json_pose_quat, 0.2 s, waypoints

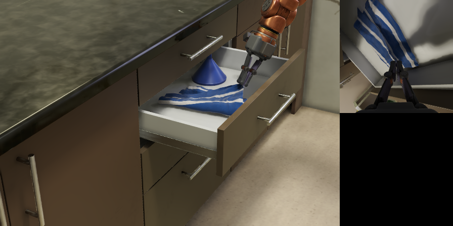R 307 546 79, -27 46 -85, 22 -83 -51, 2. Camera -1192 815 779, 88 -3 -47, -4 -100 -2
{"arm": {"position": [0.307, 0.546, 0.079], "rotation": [0.255, -0.951, -0.141, 0.102], "gripper": 0.002}}

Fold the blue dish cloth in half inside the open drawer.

{"arm": {"position": [0.307, 0.535, 0.073], "rotation": [0.257, -0.953, -0.113, 0.114], "gripper": 0.000}}
